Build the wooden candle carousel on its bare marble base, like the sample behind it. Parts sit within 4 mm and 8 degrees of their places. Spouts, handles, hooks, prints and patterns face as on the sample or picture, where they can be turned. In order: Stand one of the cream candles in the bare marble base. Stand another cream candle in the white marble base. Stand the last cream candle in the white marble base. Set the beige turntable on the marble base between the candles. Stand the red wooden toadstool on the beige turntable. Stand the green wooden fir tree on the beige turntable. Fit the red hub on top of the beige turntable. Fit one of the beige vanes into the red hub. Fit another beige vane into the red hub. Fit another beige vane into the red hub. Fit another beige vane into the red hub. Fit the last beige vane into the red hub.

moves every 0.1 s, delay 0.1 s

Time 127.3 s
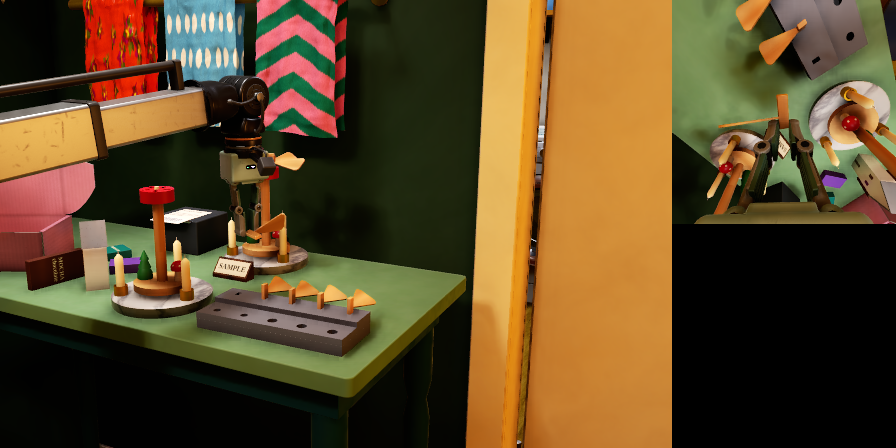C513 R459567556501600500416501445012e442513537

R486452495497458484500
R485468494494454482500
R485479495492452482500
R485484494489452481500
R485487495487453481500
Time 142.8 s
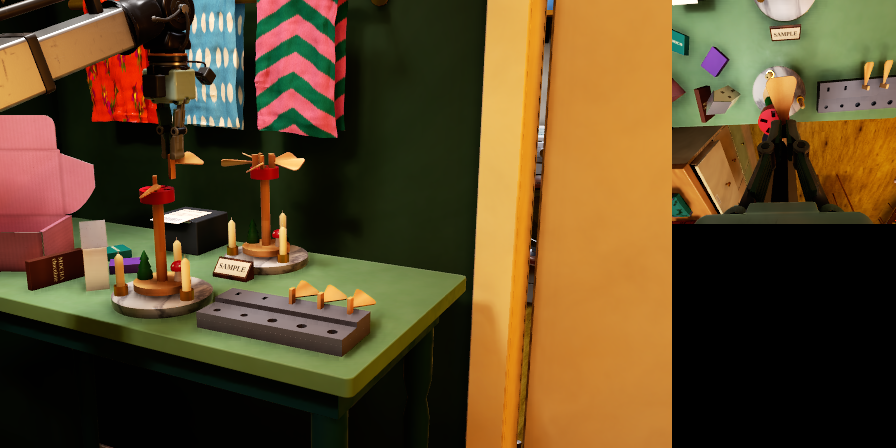C513 R428536551499600502587501451005e416486529

hold
R498506501501500500500
hold
hold
hold
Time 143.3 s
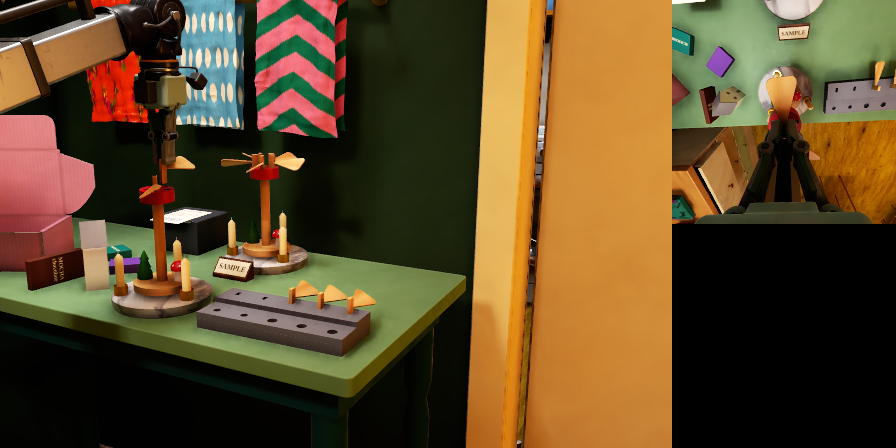C513 R425538552499600503587502451005e412489531

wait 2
R500501500499500499500
R500502501497501499500
R500503502497501498500
R500505502
R500506501
R500507500499500500500
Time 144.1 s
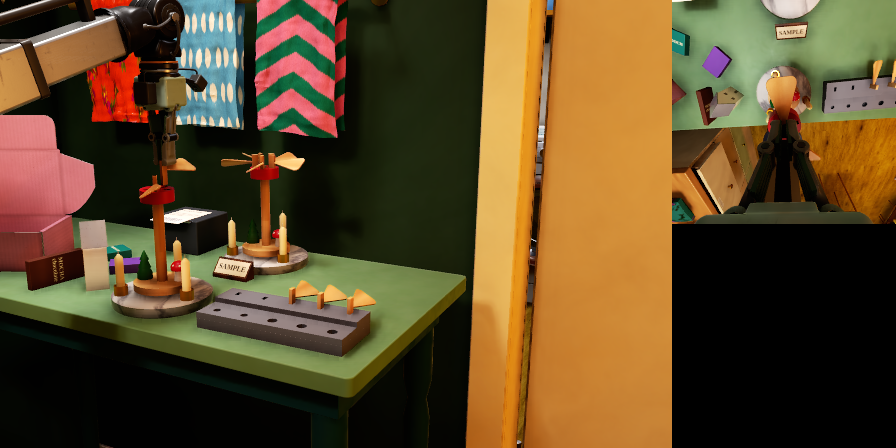C513 R425539552501600500587499450005e412489532

R501507500498500501500
R501507501497500501500
R501507501497500502500
R501508501497500502500
R501509500497500502500
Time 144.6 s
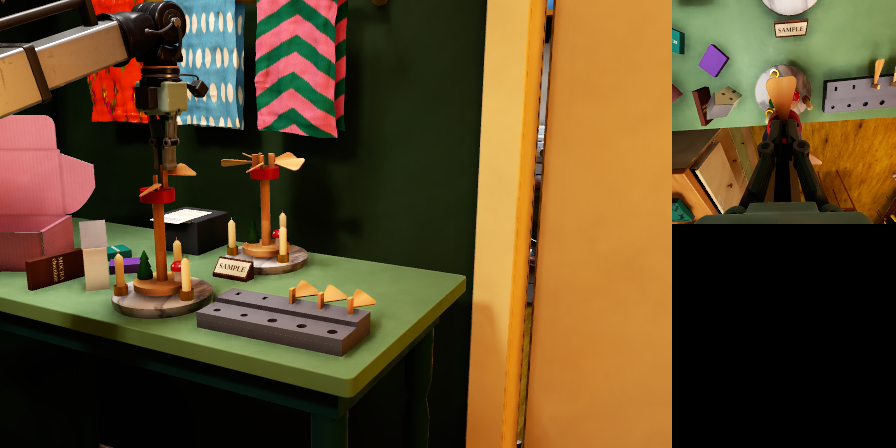C513 R425541553500600498587499450005e412491534

R501510500497500502500
R500511500
R500511500
R500511500
R500511499
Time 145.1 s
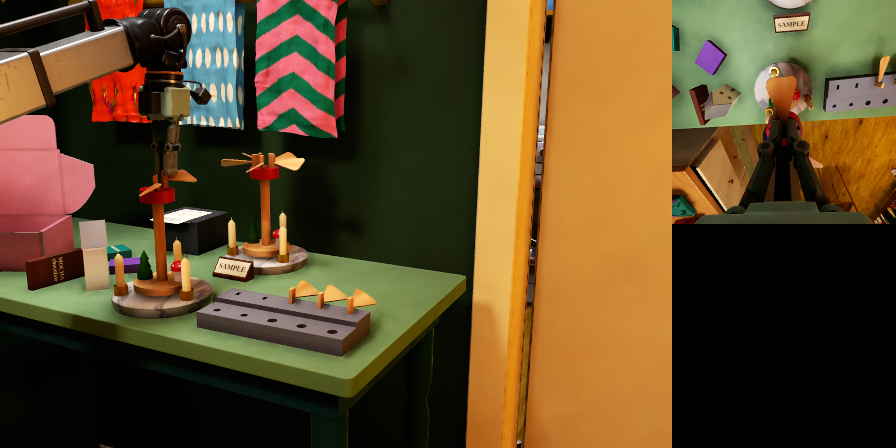C513 R426543553498600495587499450005e414493536

hold
R500509499
R500508500499500500500
R500505500
R500503500
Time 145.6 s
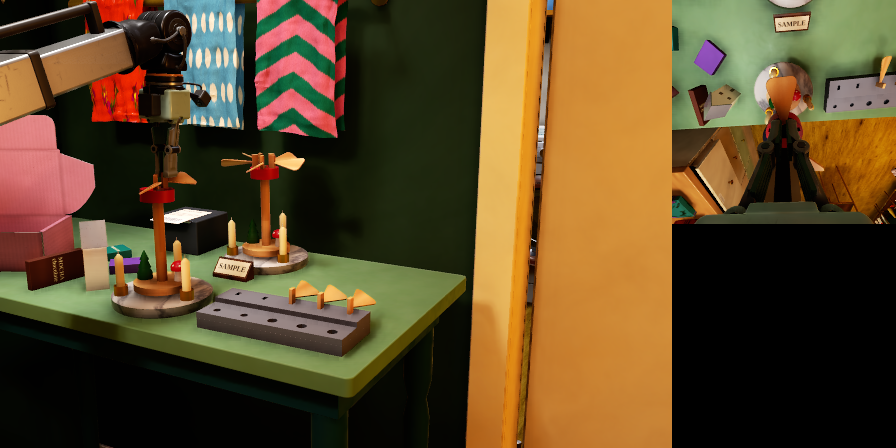C513 R426544553498600495587499450005e414494536

R500500500
R500499499502500499500
R499499497505501497500
R499498497506502496500
hold
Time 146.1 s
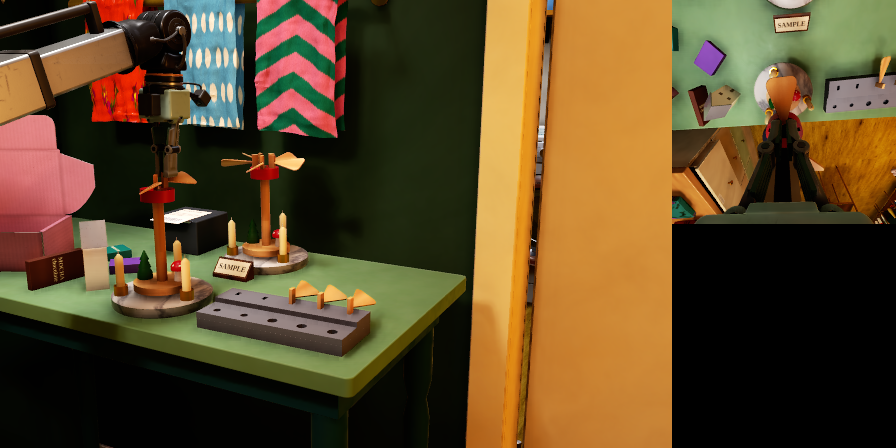C513 R426544553499600496586499450005e413494535

R500499499
R500500500501500500500
hold
hold
R500500500500500500510
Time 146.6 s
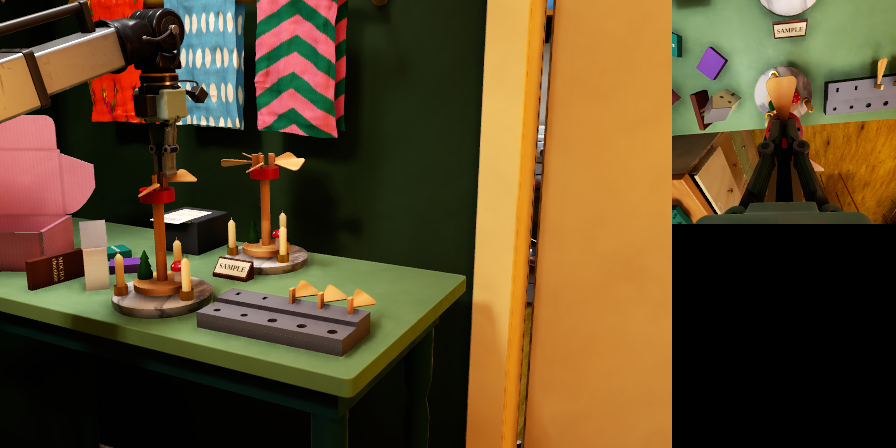C513 R425544552501600500586499449005e411493532

R500500500500500500506
hold
hold
hold
hold
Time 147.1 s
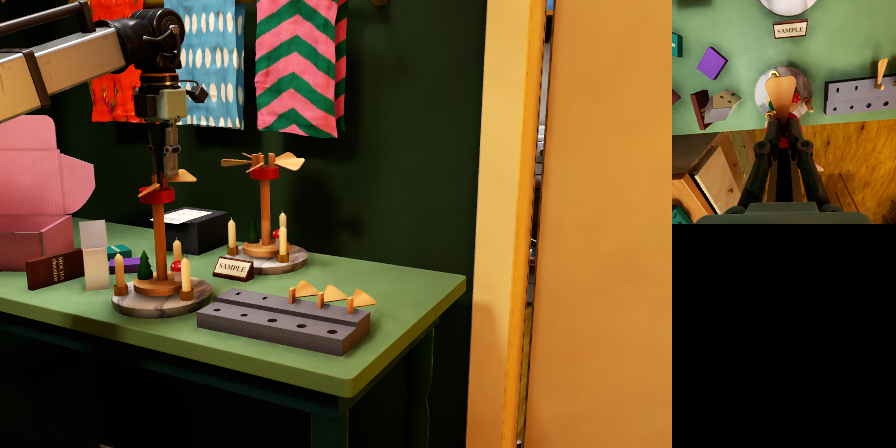C513 R425544552501600500586499449012e411493532

R500490500
R503480498
R516476492501499499500
R531481483502499499500
R546500476503498499500
R554519471503498499512
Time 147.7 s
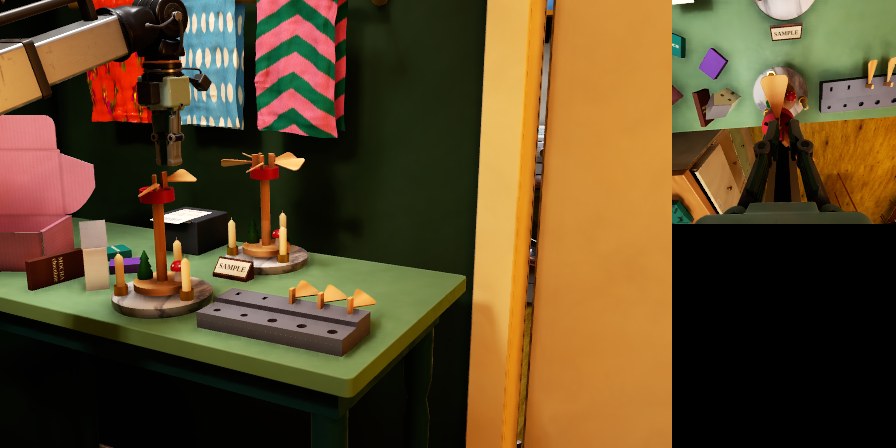C513 R429538550502600501586499449012e414488530

R557535469503498499500
R558542469503498498500
R558545469504498498500
R558545469504498498500
R558546469504498498500
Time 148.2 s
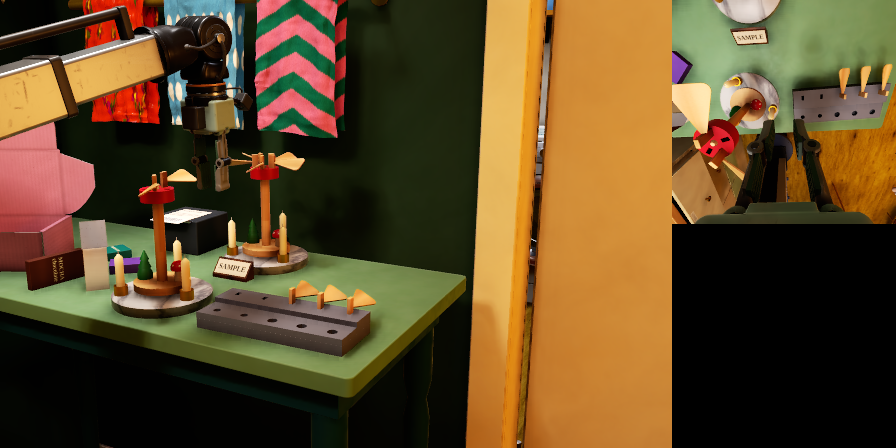C513 R450549539503600505587500451024e432498518

R557546469503498498500
R557546469503498498500
R555547470503498498500
R547545474503498498500
R536542480
